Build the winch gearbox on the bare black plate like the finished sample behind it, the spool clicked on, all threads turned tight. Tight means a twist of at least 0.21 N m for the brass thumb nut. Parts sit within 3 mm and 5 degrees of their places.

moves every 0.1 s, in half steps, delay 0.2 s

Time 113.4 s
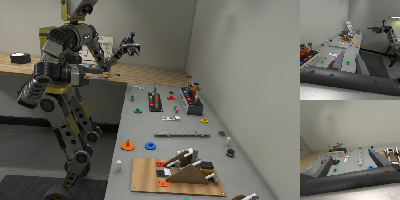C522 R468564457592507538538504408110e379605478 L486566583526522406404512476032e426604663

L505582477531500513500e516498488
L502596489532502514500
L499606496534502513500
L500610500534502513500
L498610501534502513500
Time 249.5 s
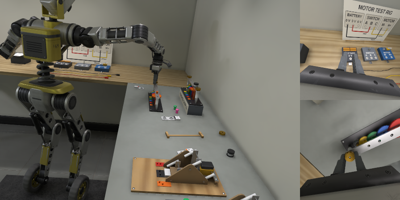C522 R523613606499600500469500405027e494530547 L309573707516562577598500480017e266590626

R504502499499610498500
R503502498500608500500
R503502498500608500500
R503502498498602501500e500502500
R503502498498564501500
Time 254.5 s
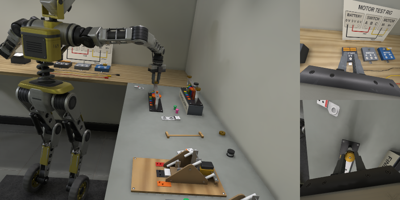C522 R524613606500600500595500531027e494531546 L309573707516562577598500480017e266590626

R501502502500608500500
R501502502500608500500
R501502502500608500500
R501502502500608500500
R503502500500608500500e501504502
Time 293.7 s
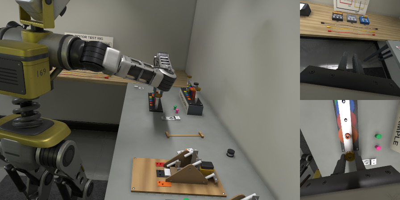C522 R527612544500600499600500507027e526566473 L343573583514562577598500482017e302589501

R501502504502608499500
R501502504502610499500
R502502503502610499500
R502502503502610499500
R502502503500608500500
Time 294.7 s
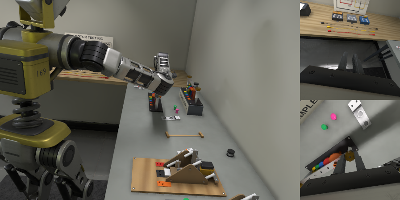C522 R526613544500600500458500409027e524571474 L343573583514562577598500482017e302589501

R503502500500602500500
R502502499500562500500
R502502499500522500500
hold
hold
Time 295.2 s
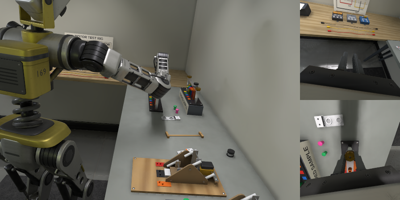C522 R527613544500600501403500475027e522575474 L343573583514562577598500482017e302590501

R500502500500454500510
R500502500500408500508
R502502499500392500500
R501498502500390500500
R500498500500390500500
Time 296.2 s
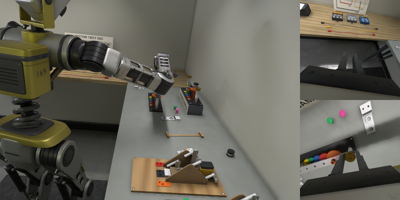C522 R527613544500600499504500400035e524570474 L343573583514562577598500482017e302590501

R500500500501392502500
R500500500500392500500
R501498502500392500500
R500500500500390500500
R500500500500390500500
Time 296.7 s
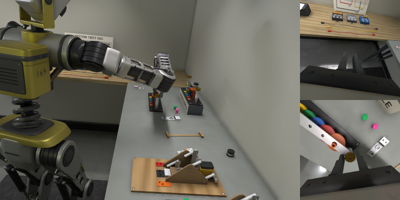C522 R527613544500600500588500452035e526567473 L343573583514562577598500482017e302590501

R500500500500392500500
R500500500500392500500
R500500500501392502500
R500500500501392502500
R500500500500390500500
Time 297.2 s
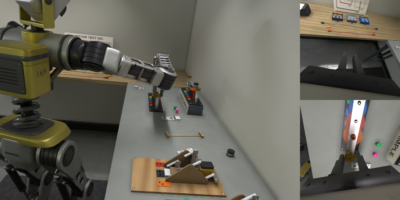C522 R527613544501600500586500551035e527564473 L343573583514562577598500482017e302590501

R500500500500390500500
R500500500500392500500
R500500500500392500500
R500500500500390500500
R500500500500390500500
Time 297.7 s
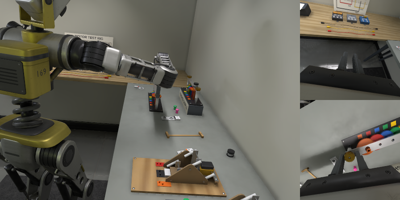C522 R527613544500600500500500600035e528562472 L343573583514562577598500482017e302590501

R500500500500392500500
R500500500500392500500
R500500500500406500465
R500500500500482500500
R500500500500566500500
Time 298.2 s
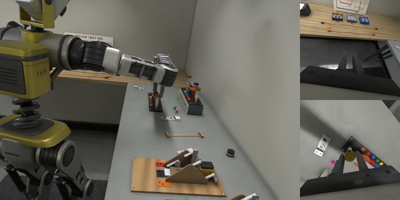C522 R527613544500600500414500551035e528561472 L343573583514562577598500482017e302590501

R500500500500602500500
R498500501500608500500
R498500501500610500500
R498500501500610500500
R498500501500608500500
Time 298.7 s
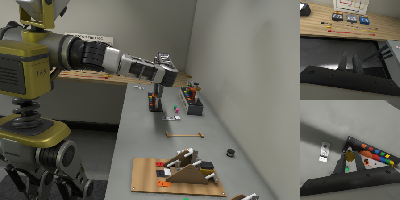C522 R527613544500600500446500584027e528561472 L343573583514562577598500482017e302590501

R498500501500608500500
R498500501500608500500e495514503
R498500504500608500500
R498500504500610500500
R498500504500610500500
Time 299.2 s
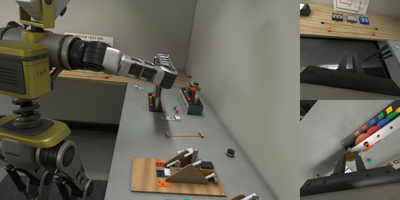C522 R527613544500600500545500589027e527564472 L343573583514562577598500482017e302590501

R498500504500608500500
R499500506500608500500
R501500504501610502500
R501500504503610500500
R501500504502608499500
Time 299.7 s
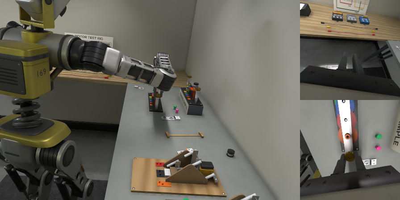C522 R527613544500600499600500507027e526566473 L343573583514562577598500482017e302590501

R501500504502608499500
R501500504500610500500
R502500503500610500500
R502500503502610499500
R502500503499608498500
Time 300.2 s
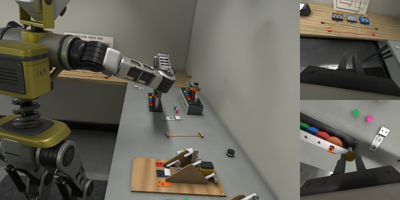C522 R526613544499600499557500418027e525568473 L343573583514562577598500482017e302590501

R502500503499608498500
R502500503500610500500e491518504
R503500500500610500500
R503500500500610500500
R503500500499610498500
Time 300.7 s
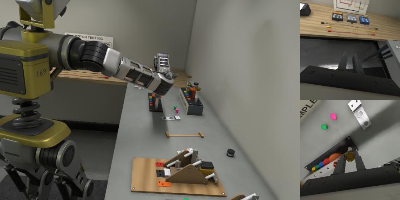C522 R526613544499600500458500409027e524572474 L343573583514562577598500482017e302590501

R503502500500602500500
R503500500500562500500
R500500500500522500500
hold
hold
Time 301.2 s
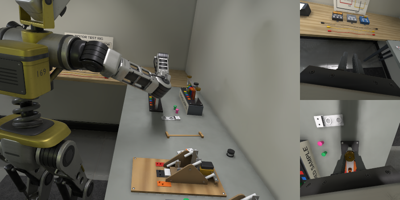C522 R527613544500600500403500475027e522575474 L343573583514562577598500482017e302590501

R500500500500452500510
R500500500500406500508
R502500499500392500500
R502500499500392500500
R500500500500392500500
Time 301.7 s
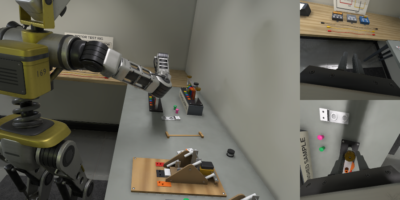C522 R527613544500600500416500445035e523573474 L343573583514562577598500482017e302590501

R500500500500392500500
R500500500500390500500
R500500500500390500500
R500500500502392499500
R500500500502392499500
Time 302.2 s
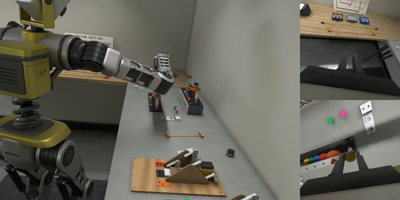C522 R527613544500600500504500400035e525570473 L343573583514562577598500482017e302590501

R500500500500390500500
R500500500500390500500
R500500500500392500500
R500500500500392500500
R501500502500392500500
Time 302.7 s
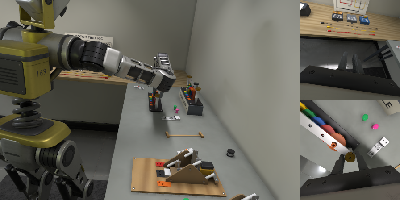C522 R527613544500600500588500453035e526567473 L343573583514562577598500482017e302590501

R500500500500392500500
R500500500500390500500
R500500500500390500500
R500500500500392500500
R500500500500392500500
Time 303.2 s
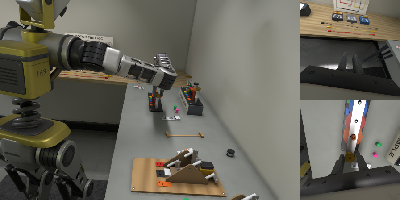C522 R527613544501600500585500552035e527564473 L343573583514562577598500482017e302590501

R500500500500390500500
R500500500500390500500
R500500500500392500500
R500500500500392500500
R498500501500390500500
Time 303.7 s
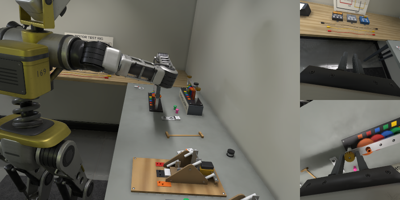C522 R527613544501600500499500600035e528562472 L343573583514562577598500482017e302590501

R498500501500390500500
R500500500500392500500
R502500499500406500465
R500500500500482500500
R500500500500564500500
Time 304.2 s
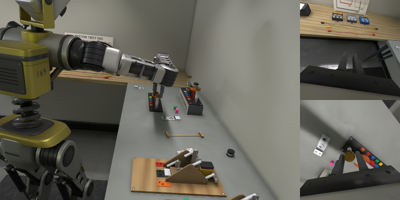C522 R527613544500600501409500542034e528560472 L343573583514562577598500482017e302590501

R500500500500602500500
R500500500498608501500
R498500501498608501500
R498500501500608500500
R498500501500608500500
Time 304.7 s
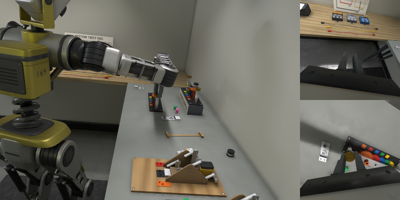C522 R527613544500600500445500583027e528561472 L343573583514562577598500482017e302590501

R498500501500608500500
R498500501500608500500
R500500503500608500500e493516505
R500500503500608500500
R500500503500608500500
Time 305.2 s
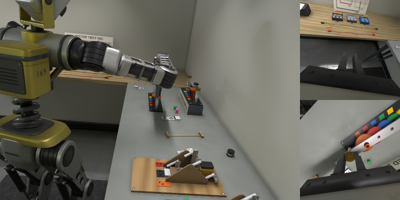C522 R527613544500600500543500590027e527563472 L343573583514562577598500482017e302590501

R500500503500608500500
R500500503500608500500
R501500504500608500500
R501500504500608500500
R501500502500610500500
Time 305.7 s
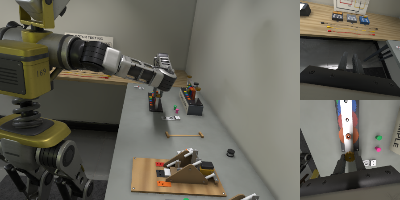C522 R527613544500600500599500511027e526566472 L343573583514562577598500482017e302589501

R500500500500610500500
R499502498500612500500
R498502501500604500500
R498502501500566500500
hold
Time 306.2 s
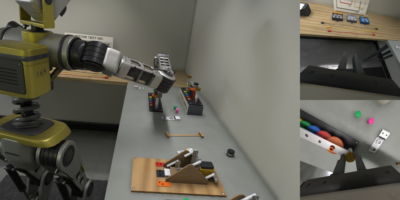C522 R527613544500600500561500421028e525568473 L343573583514562577598500482017e302589501

hold
hold
R498502501500502500510
R498502501500502500508
hold
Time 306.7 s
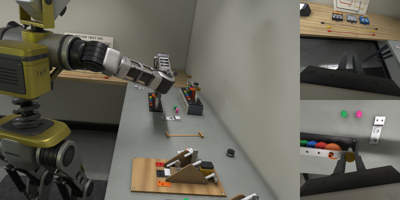C522 R527613544500600500537500407027e525569473 L343573583514562577598500482017e302590501

hold
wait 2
R504478492500498500519
R509458479500498497500
R523462449504496492500
R536480419505494487500
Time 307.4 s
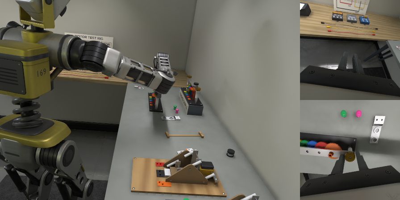C522 R527612544500600500537500407046e526568473 L343573583514562577598500482017e302590501

R542490404507494485500
R543490401508494484500
R541490402507492483500
R540490401506492484500
R537492400507492485500
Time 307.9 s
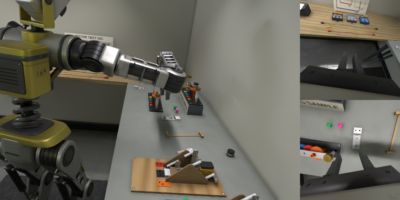C522 R536605523512599506541501409054e534557447 L343573583514562577598500482017e302590501

R536492399507492485500
R536492399508494484500e450382425
R540494401508494484500
R555496412508492484500
R571500423508492484500
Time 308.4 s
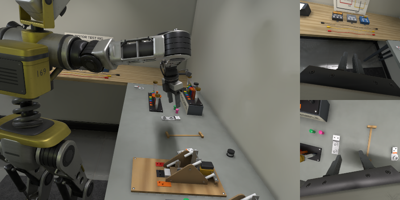C522 R546603495527595514548500412054e527521422 L343573583514562577598500482017e302589501

R583506430508494484500
R586512435510494486500
R583522437511492485500
R577532436510492483500
R574538435510492483500
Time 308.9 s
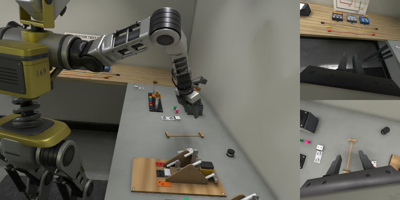C522 R566604473539589525554500416054e517510411 L343573583514562577598500482017e302589501

R573542437511492485500
R573544437511492485500
R572542435510494486500
R570538436510494486500
R565536442511494488500
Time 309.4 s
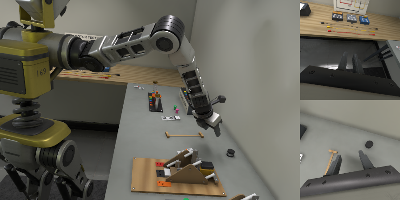C522 R586615455549579537560500420054e521516412 L343573583514562577598500482017e302589501

R547526462508496490500
R527514479503498493500
R511504492502500496500
hold
hold
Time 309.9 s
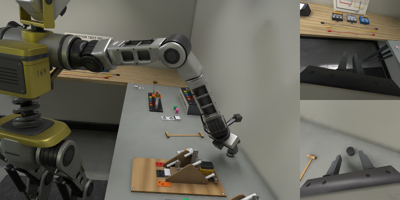C522 R601624443554571545564500423054e527527418 L343573583514562577598500482017e302589501

hold
hold
R512512514500500500488
R524526527
R523530525
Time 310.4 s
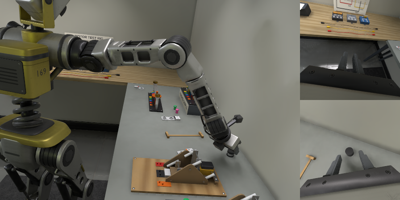C522 R601624442555571545564500423048e528528418 L343573583514562577598500482017e302589501

R516524516
R510520508
R508518504
R505512504
hold
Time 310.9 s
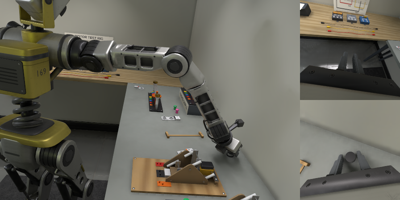C522 R606631448554571545564500423042e531535423 L343573583514562577598500482017e302589501

hold
R500500500500500500460
R500500500500500500460
R500500500500500500464
hold
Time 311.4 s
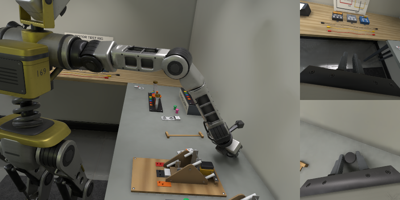C522 R607632448554571545564500423029e531537424 L343573583514562577598500482017e302589501

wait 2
R498476501
R494452509500498500500
R476450532500492500500
R457464560501486502500
R446470577501482502500
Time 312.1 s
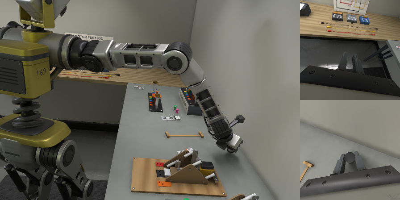C522 R606625449554571546565500424028e530533422 L343573583514562577598500482017e302589501

R442472585500480500500
R441472586500480500500
R441472583500480500500
R441474583500480500500
R439476584501480502500
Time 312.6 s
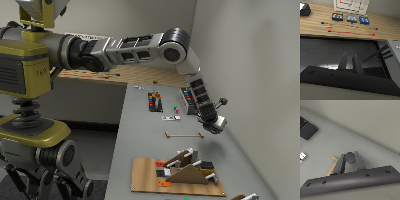C522 R590617471545571554577500436028e526523418 L343573583514562577598500482017e302589501

R439480584501480502500
R438486585500480500500
R437492588500480500500
R439494587501482502500e512524514
R438492585501482502500e514518524
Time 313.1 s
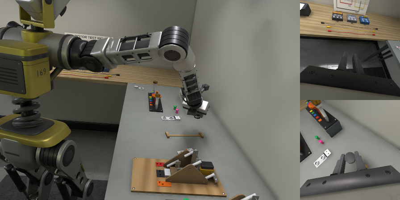C522 R573611495534571562588500452028e526522417 L343573583514562577598500482017e302589501

R438488583500480500500
R438484583500480500500
R438482585501480502500
R439480584500480500500
R438482583500480500500
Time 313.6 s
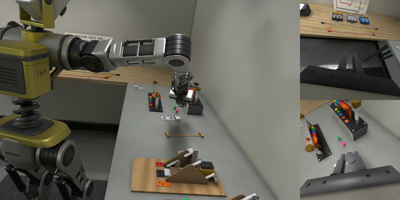C522 R556608518522571567595500469028e529527423 L343573583514562577598500482017e302589501

R439480584503480500500
R441480583502480499500
R441482583500484500500
R441488583500488500500
R443492582
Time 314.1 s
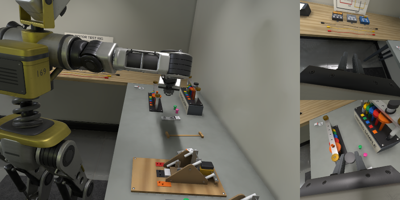C522 R539603541509571570599500487028e534541433 L343573583514562577598500482017e302589501

R449498573
R466510549
R484518526
R494514509
R498506501
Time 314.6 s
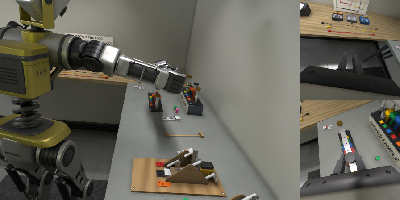C522 R527603559506571570600500491028e533560449 L343573583514562577598500482017e302589501

hold
hold
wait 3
R501508502487500502500
R502514503475500503500
R500512507475500503500
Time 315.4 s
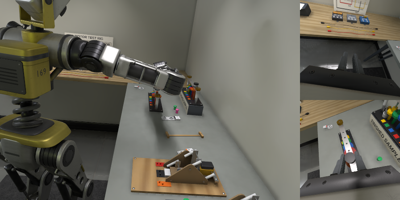C522 R526605560506571570600500491028e533562450 L343573583514562577598500482017e302589501

R500510507480500502500
R500508503488500501500
R500508500
R499506496
R499502491
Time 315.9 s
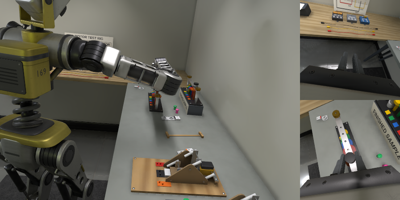C522 R526608561505583556600501491028e531565459 L343573583514562577598500482017e302589501

R500502490
R500500490500500500500
R500500490506500498500
R500500490516500498500
R501500492519500499500
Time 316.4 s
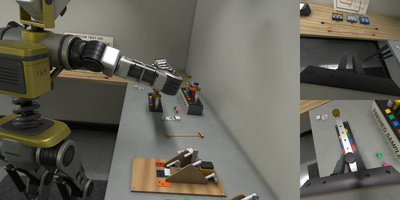C522 R526608560505582557600501491028e531565457 L343573583514562577598500482017e302589501

R500502493516500498500
R500502497510500498500
R500504500506500498500
hold
hold
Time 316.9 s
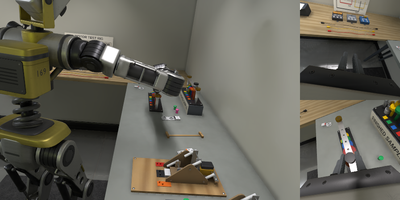C522 R526608560506572569600500492028e532563450 L343573583514562577598500482017e302589501

hold
R500506500
R500512500
R500512500
hold
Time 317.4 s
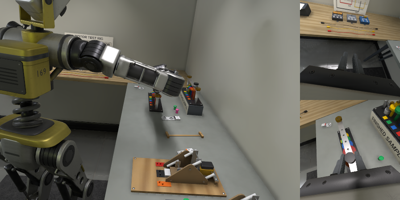C522 R526609560506571570600500491028e532563450 L343573583514562577598500482017e302589501

hold
R502514499
R502520499
R502524499
R502528499
hold
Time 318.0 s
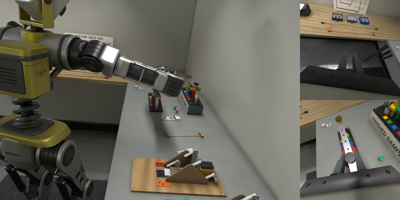C522 R526610560506570571600500492028e532564450 L343573582514562577598500482017e302589501

hold
R502520499
R502514499
R500508500
R500500500
R500494500
